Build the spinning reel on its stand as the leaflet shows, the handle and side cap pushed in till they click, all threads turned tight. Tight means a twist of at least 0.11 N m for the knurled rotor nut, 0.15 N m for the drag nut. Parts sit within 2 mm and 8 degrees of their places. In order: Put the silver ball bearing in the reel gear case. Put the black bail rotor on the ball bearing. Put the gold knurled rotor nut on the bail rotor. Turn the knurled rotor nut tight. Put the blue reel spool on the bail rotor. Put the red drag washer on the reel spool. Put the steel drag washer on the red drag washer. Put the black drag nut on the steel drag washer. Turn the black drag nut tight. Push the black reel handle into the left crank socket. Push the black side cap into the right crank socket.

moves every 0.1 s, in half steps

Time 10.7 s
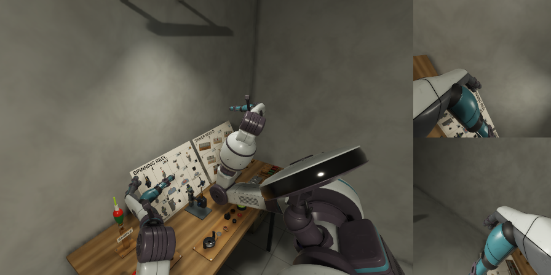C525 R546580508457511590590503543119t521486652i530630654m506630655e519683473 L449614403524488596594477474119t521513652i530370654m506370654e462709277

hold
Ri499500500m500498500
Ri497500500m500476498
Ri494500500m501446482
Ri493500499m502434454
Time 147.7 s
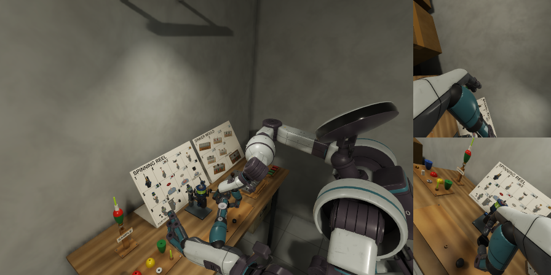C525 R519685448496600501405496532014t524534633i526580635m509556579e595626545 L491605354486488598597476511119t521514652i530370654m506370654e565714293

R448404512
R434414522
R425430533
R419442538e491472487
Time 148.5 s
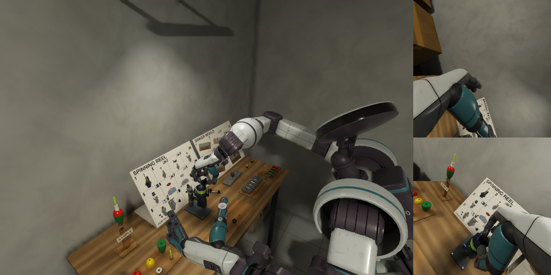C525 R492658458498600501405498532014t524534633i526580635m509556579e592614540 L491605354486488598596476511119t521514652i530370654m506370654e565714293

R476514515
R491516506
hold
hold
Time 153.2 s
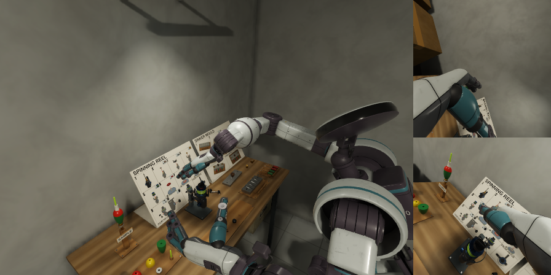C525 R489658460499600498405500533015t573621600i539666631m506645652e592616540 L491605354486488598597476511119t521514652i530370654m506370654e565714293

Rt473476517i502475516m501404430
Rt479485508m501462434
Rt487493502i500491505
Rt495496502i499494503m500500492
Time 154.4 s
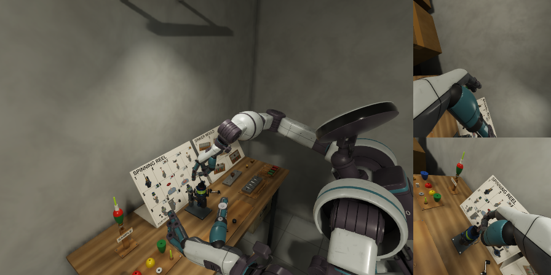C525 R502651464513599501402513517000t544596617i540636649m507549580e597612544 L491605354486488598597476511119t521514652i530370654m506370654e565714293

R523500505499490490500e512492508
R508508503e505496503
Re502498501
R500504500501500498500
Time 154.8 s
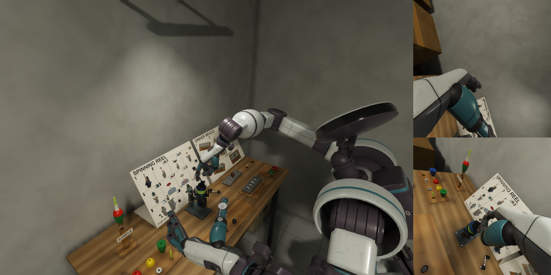C525 R505651464517599501402517513000t544596617i540636649m507549580e599612546 L491606354486488598596476511119t521514652i530370654m506370654e565714292

R500498500
hold
hold
R500508500
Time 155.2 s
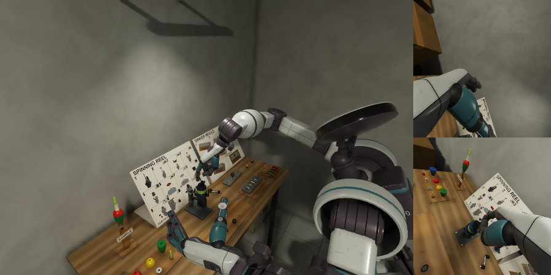C525 R505651464517598502402517513000t544596617i540636649m507549580e599611545 L491605354486488598597476511119t521514652i530370654m506370654e565714292

R502514501
R503518502
R507514504
R510508506
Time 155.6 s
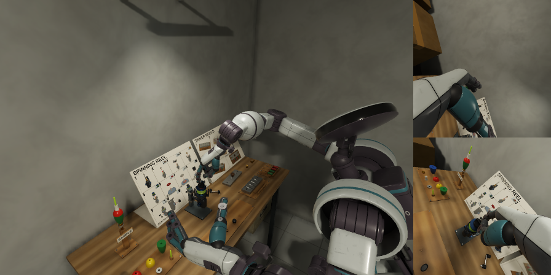C525 R506654465518598502402517513000t544596617i540636649m507549580e599613546 L491605354486488598597476511119t521514652i530370654m506370654e565714292

R515502507
R519500507
R524500503
R525500497i500499501
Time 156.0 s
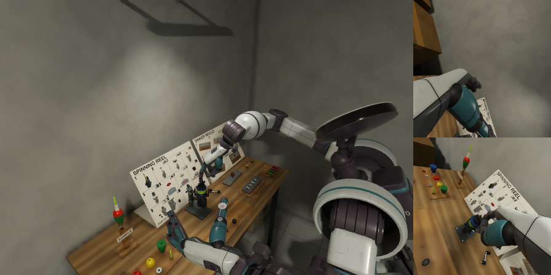C525 R510654466517599502402517513000t544596617i540638649m507549580e602614548 L491605354486488598597476511119t521514652i530370654m506370654e565714292

R525500487
R519500481
R515500476i501497501
R506500473
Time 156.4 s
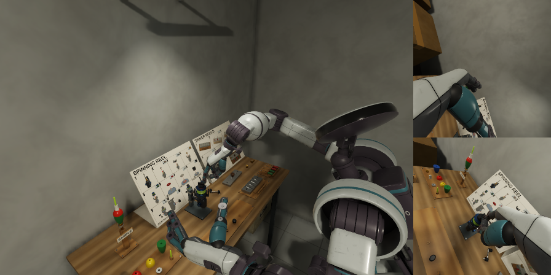C525 R513654463517599502402517513000t544596617i539637650m507549580e602614549 L491605355486488598597476511119t521514652i530370654m506370654e565714292

R498502470i502497501
R489502472e479490482
R481502478
R475502487
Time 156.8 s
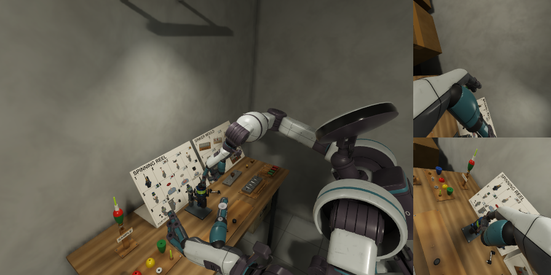C525 R511654458517599502402517513000t544596617i540633651m507549580e599612546 L491605354486488598597476511119t521514652i530370654m506370654e564714292

R473502494i501501499
R472504503
R474504512i501504498
R478502519
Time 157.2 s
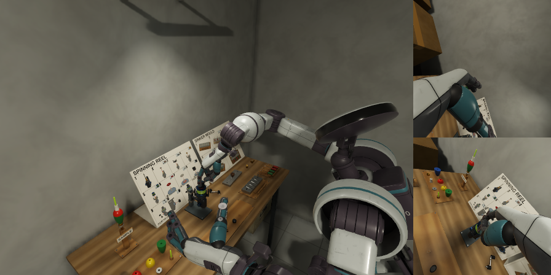C525 R507654458517598502402517513000t544596617i541633650m507549580e596613543 L491605354486488598597476511119t521514652i530370654m506370654e564714292

R484502525i500504499
R493500529i499503499
R503500528i498503499
R512500526i498501500
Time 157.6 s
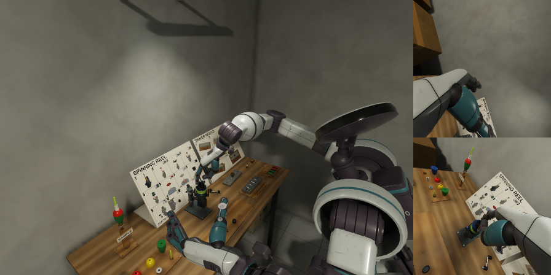C525 R505655464517598502402517512000t544596617i542639648m507549580e598614545 L491605354486488598596476511119t521514652i530370654m506370654e564714292

R517500522i497500500
R524500515i498498501
R527500506i498497501e520490513
R528500497i499496502e515492510
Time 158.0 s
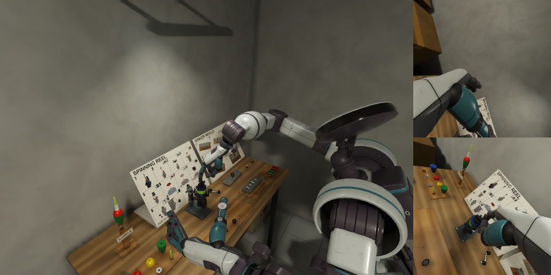C525 R509655466517599502402517513000t544596617i540639648m507549580e602614548 L491605355486488598597476511119t521514652i530370654m506370654e565714293

R526500488i499495502e508496505
R521502482
R513500475i500495502
R506502473i501497501
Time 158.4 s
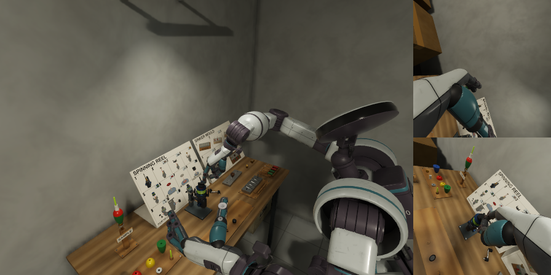C525 R513655463517599502402517513000t544596617i538636650m507549580e603613549 L491605355486488598597476511119t521514652i530370654m506370654e565714293

R498502470i502497501
R489502472
R482502476i503499500
R475502487
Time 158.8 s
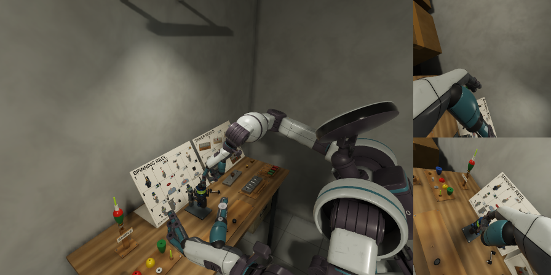C525 R511655458517599502402517513000t544596617i539633651m507549580e599613546 L491605354486488598597476511119t521514652i530370654m506370654e565714293

R473502494i502502500
R472502503e491494492
R474504512i501503499e494494494
R478502519e500500500
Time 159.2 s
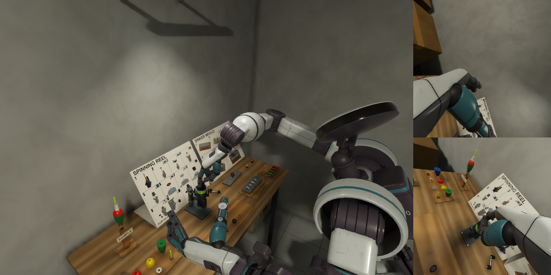C525 R506655458517598502402517513000t544596617i542633651m507549580e596612543 L491605354486488598597476511119t521514652i530370654m506370654e565714293

R484502525i500503499
R492500531i499503499
R502502530500502500500i498503499
R512500526
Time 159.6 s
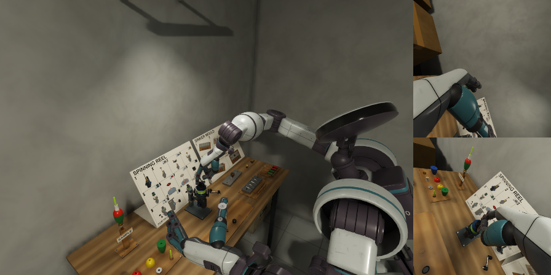C525 R505655464517598502402517513000t544596617i542638649m507549580e598614545 L491605354486488598597476511119t521514652i530370654m506370654e565714292

R518500521i497500500
R525500513
R526500507
R527500498i498497501
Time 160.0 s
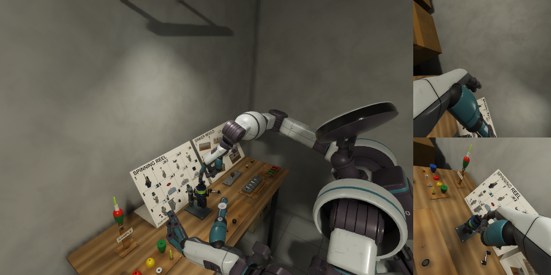C525 R509655466517599502402517513000t544596617i540640648m507549580e602614548 L491605354486488598597476511119t521514652i530370654m506370654e565714293

R526500488i499496501
R522500481i500495501
R515500476i501496501
R506500473i501497501e489490491
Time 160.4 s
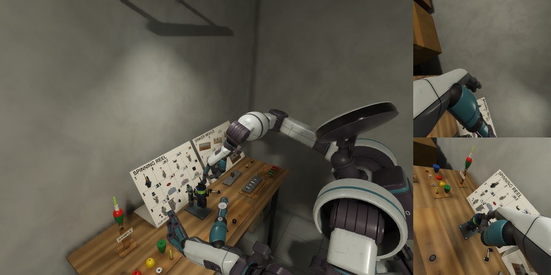C525 R513655463517599502402517514000t544596617i538636649m507549580e603614549 L491605355486488598597476511119t521514652i530370654m506370654e565714293

R498502470i502496501
R489502472i502497501
R481502478i502498501
R474500488
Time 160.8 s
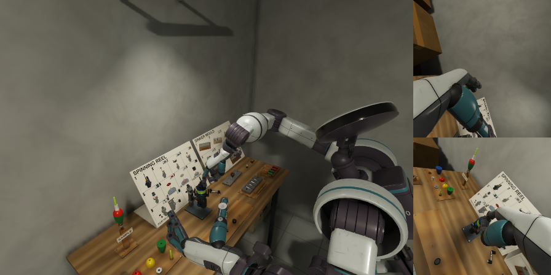C525 R511655458517598502402517513000t544596617i539628652m507549580e599613546 L491605354486488598597476511119t521514652i530370654m506370654e565714293

R471500493i501502500
R471502505i501505499
R473502513i500507498
R479502522i499508498
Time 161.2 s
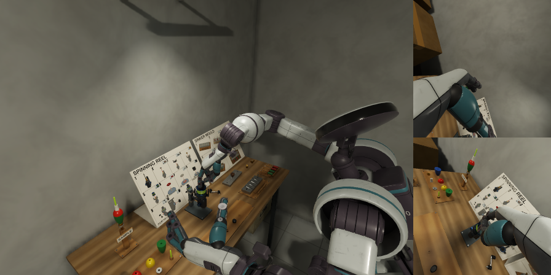C525 R506655458518598502402517513000t544596617i542632651m507549580e596613543 L491605354486488598596476511119t521514652i530370654m506370654e565714292

R486500526i499509497
R492500531i498507497
R502502530i498505498e519496515
R512502526i498502499
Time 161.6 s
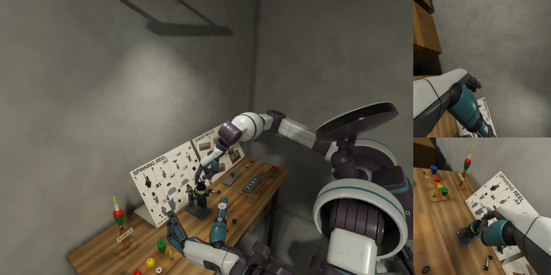C525 R505655464518598502402517513000t544596617i541642647m507549580e598614545 L491605354486488598596476511119t521514652i530370654m506370654e565714293

R519500522i498499501
R521500511
R521498504i498497502
R520500499i499494502
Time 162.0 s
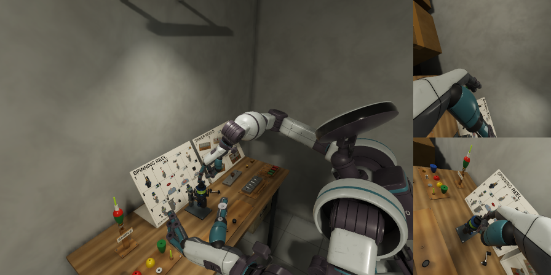C525 R509655466517599502402517513000t544596617i540643647m507549580e602614548 L491605354486488598597476511119t521514652i530370654m506370654e565714293

R517500496i499493502
R513500494i500493502
R509500494i500493503
R506500494
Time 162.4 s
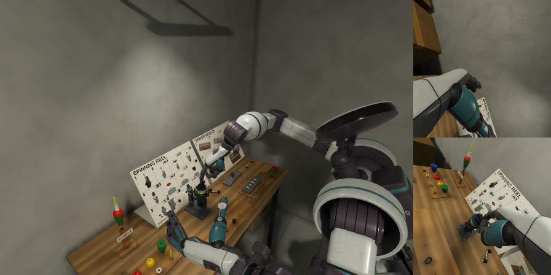C525 R511655465517598502402517514000t544596617i539641648m507549580e602614549 L491605355486488598596476511119t521514652i530370654m506370654e565714293

Ri501492503
Ri501490504
Ri501489504
Ri502489504
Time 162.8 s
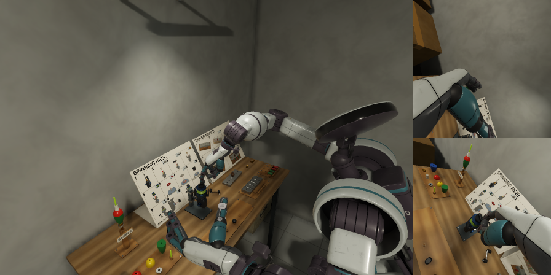C525 R511655465517599502402517514000t544596617i539639649m507549580e602614549 L491605355486488598596476511119t521514652i530370654m506370654e565714293

hold
Ri502490503
R507500493i502490503
R511500490i502490503
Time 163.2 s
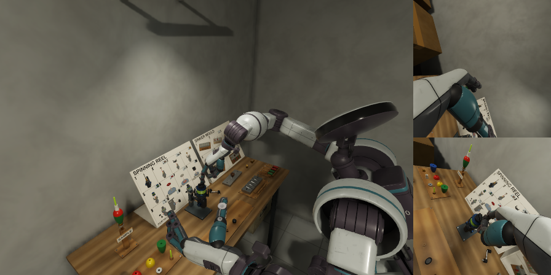C525 R511655465517599502402516515000t544596617i539636649m507549580e603614549 L491605355486488598596476511119t521514652i530370654m506370654e565714293

R513500487
R510500485
R507500481
R506500480i503491503
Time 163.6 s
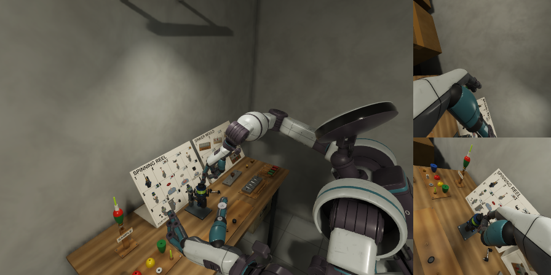C525 R512655464517599502403516516000t544596617i538636649m507549580e602613548 L491605355486488598596476511119t521514652i530370654m506370654e565714293

R504500479i504491503
R502500478i505491503
R501502477i506491503
R499502476
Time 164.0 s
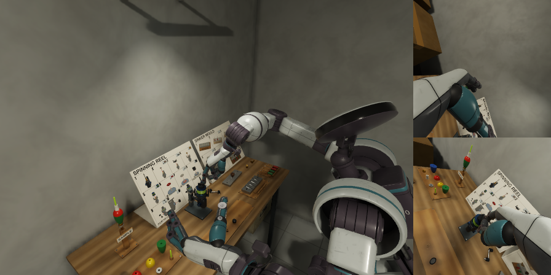C525 R512655462517599502403516517000t544596617i535634650m507549580e601613547 L491605355486488598597476511119t521514652i530370654m506370654e565714293

R502498501500500500500i507493502
Ri508494502
Ri509495501
hold
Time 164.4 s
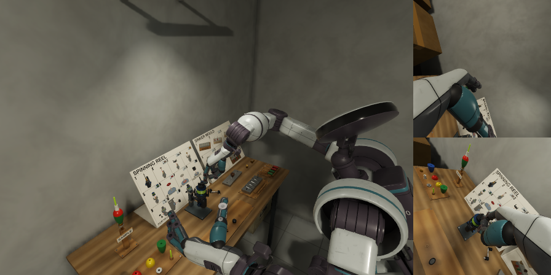C525 R513655463517599502403516519000t544596617i540628652m507549580e601613547 L491605354486488598597476511119t521514652i530370654m506370654e565714292

R499502494i505499500
Ri505501500
R496502491498492499500i504502499
R492504490498490499500i504503499
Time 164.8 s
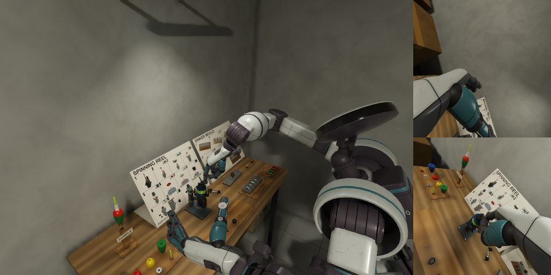C525 R512655463517599502403516518000t544596617i540627653m507549580e601613548 L491605355486488598597476511119t521514652i530370654m506370654e565714293

R489504488497488498500i504504499
R489504484i505506498
R489504481i507508497
R490506482499494497500i508511496
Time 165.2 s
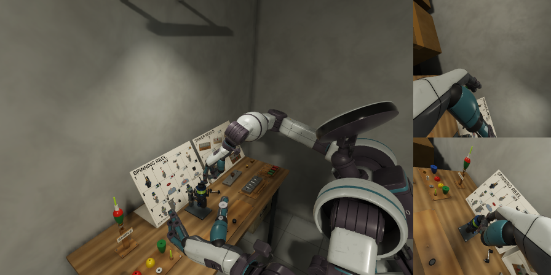C525 R511655462517599501403516516000t544596617i536623654m507549580e600614547 L492605355486488598597476511119t521514652i530370654m506370654e565714293

R491506485i510513495
Ri511514495
R493506486i512515494
Ri513518493
Ri514519493
Ri515521492
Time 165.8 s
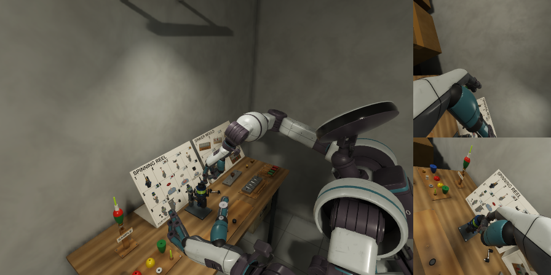C525 R511655462517599502403516517000t544596617i536624653m507549580e600613547 L492605355486488598597476511119t521514652i530370654m506370654e565714293

Ri516522491
hold
R486506484i517522490
R485506483i518524489
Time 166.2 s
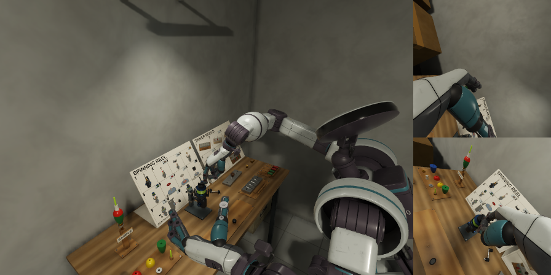C525 R512655462517598502403517517000t544596617i537626653m507549580e600613547 L492605355486488598597476511119t521514652i530370654m506370654e565714293

R483506482i519525488
R481506481i519526486
Ri519527485
Ri519529485
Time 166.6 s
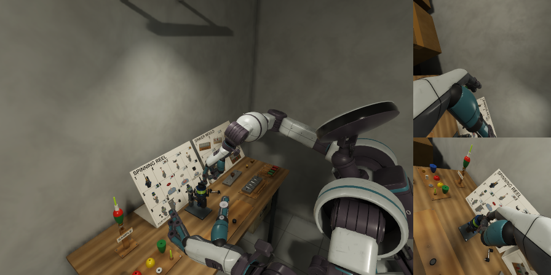C525 R512655462518598502403517517000t544596617i538625653m507549580e599613546 L492605355486488598597476511119t521514652i530370654m506370654e565714293

R483504482i519529485
Ri519530484
Ri520531483
Ri520532482
Ri520533481
Ri521534480
Ri521535480
R484504485i521535479
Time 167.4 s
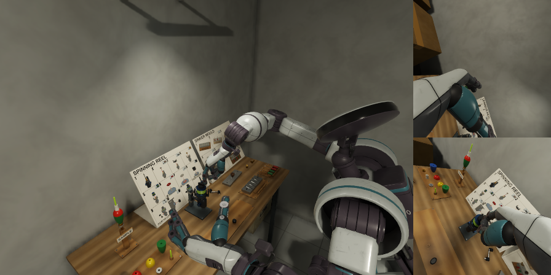C525 R512655462518598502403518517000t544596617i539628652m507549580e599613546 L492605355486488598597477511119t521514652i530370654m506370654e565714293

R489504491i521535479
R492504497i521535478
R496504500i520535477
R494502501
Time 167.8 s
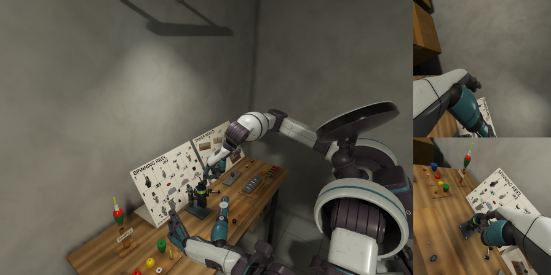C525 R513655463519598502403518516000t544596617i543633650m507549580e601614547 L492605355486488598597476511119t521514652i530370654m506370654e565714293

R493500500i517531480
R489492498i516530480
R489484495i512528483e503490499
R489476491i513522484e503484499
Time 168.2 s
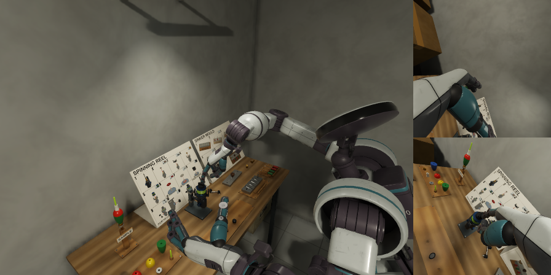C525 R514654465519598502403519516000t544596617i546651642m507549580e602613548 L492605355486488598597476511119t521514652i530370654m506370654e565714293

R491466487i511515488
R495468492i493489508
R500474500i487476517
R502488504i487477515
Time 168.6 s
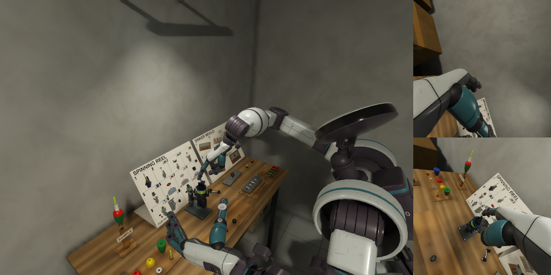C525 R513648463518598502402518513000t544596617i549651642m507549580e602610548 L491605354486488598597476511119t521514652i530370654m506370654e564714292

Ri492486508
Ri495493503
R499500497
hold
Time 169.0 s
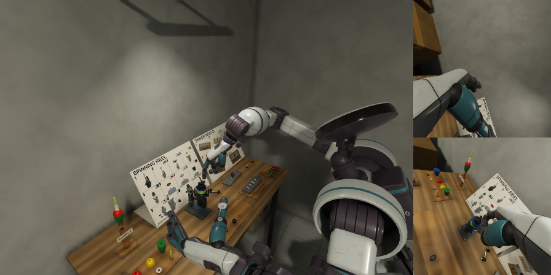C525 R513647463518598501402518513000t544596617i540636650m507549580e602610548 L491605354486488598596476511119t521514652i530370654m506370654e564714292

hold
Rt500493508i498500501m500501500
Rt497470527i492498502m501501503
Rt488426538i489495503m501503508
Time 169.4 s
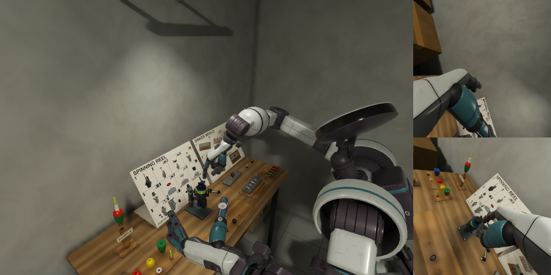C525 R513647463518598501402517513000t543578636i535635651m508550582e602610548 L491605354486488598597476511119t521514652i530370654m506370654e564714292

Rt485411528i487494503m501502508
Rt483427509i491496502m500502507
Rt487457496i493497500m500503506
Rt492480495m500502504
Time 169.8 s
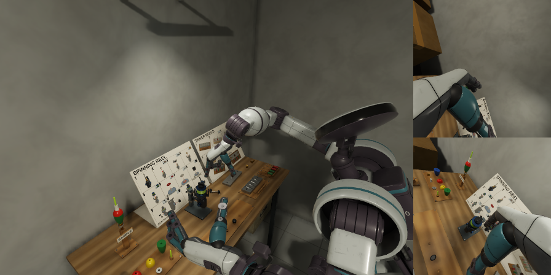C525 R513647463518598501402517513078t524492654i522627654m508554592e602610548 L491605354486488598597476511119t521514652i530370654m506370654e564714292

hold
hold
hold
R500506504t500507501i500498500
R497510508500502500500t500511501i500495500
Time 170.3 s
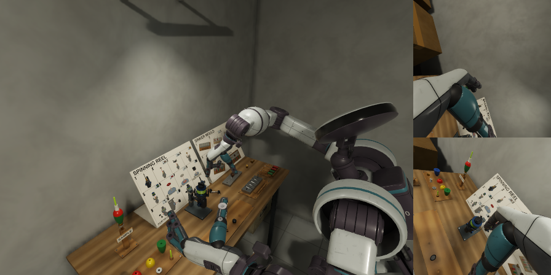C525 R513648464518598501402517513080t522488652i522622655m508554593e602610548 L491605354486488598597476511119t521514652i530370654m506370654e564714292

R498520515501508503500t500512501i500493500
R499526521498516506500t500511500i500495498
R498532525497522508500t500510500i500496498
R497532527496526510500t500511500i500495499
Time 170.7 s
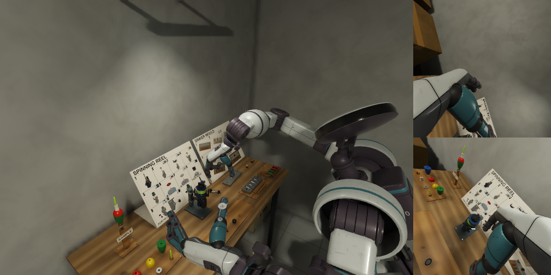C525 R512653467515599499404515522059t522503653i522612655m508554593e605613550 L491605354486488598597476511119t521514652i530370654m506370654e564714292

R497534527498528511500t500509499i500493500
R498534525499528509500t500510492i500490496e514510511
R497532527499528509500t502511484i501490490
R497530527498528511500t502510483i502491485
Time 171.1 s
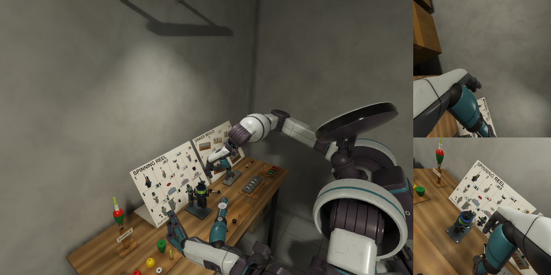C525 R511659472507600495409509540039t523518645i522600650m508554593e607616552 L491605354486488598597476511119t521514652i530370654m506370654e565714293

R500534526498528511500t501506488i502492485
R500532526499528509500t500506495i502491491
R498532525497528508500t500508498i501491496
R498532525497528508500t500510499i501490499
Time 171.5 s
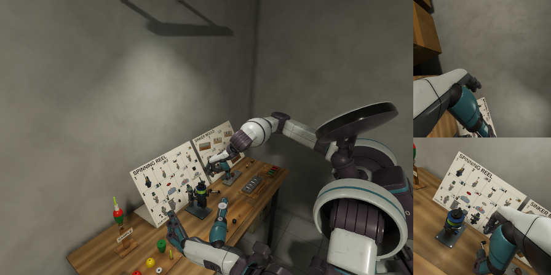C525 R511665478500600492418504557024t524527634i525588635m508554593e609621554 L491605354486488598597476511119t521514652i530370654m506370654e565714293

R497532527498528511500i501490500e505516503
R497532527498528511500i500495500e503514502
R498532525498528511500t501505500i501495500
R499534523499528509500t500498500i500499499
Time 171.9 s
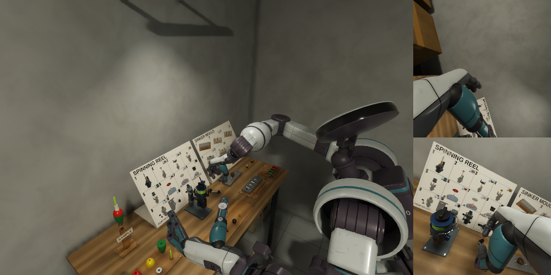C525 R510672483491599491431501573011t524535633i526579635m508554593e610625555 L491605354486488598596476511119t521514652i530370654m506370654e565714293

R497532524499528509500i500496499m500500498
R497532524499528509500t500499500i500498500m500501500
R498534525499528509500t500503500
R498532522499528509500t500504500m500500501e499520502
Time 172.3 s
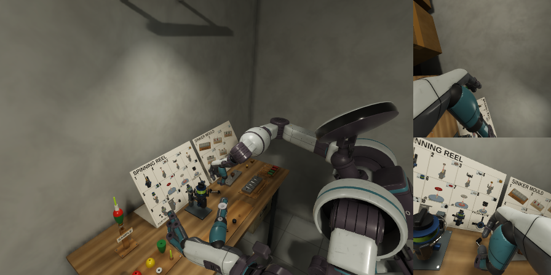C525 R509678488483598492447498585010t524535633i526577635m508555592e610630555 L491605354486488598597476511119t521514652i530370654m506370654e565714293

R498534522499528509500t500505500e495520497
R498534522498528511500t500501500i500499500e497524498
R498536522498528511500t500502499i500497499m500500497e497528498
R499536521499528509500t500501500i500501500m500500501
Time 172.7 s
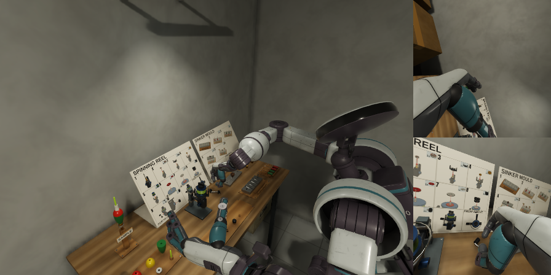C525 R508685493475597494465496593006t524538633i527575635m509554592e610635555 L491605354486488598596476511119t521514652i530370654m506370654e565714293

R497536519497528508500i500501500m500500501
R498536518497528508500
R498538518499528509500
R499538516499526509500e491528492
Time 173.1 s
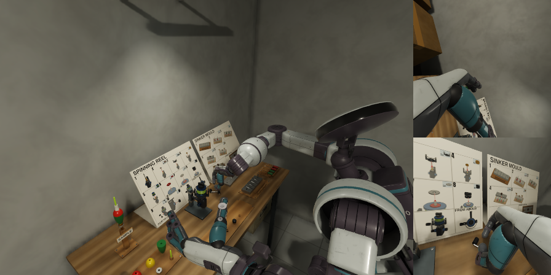C525 R507692497469595498484497599006t524539633i527576635m509554593e608642554 L491605354486488598596476511119t521514652i530370654m506370654e565714293

R500538512498518506500
R500530507500510504500
R499520502
R500514500500502500500
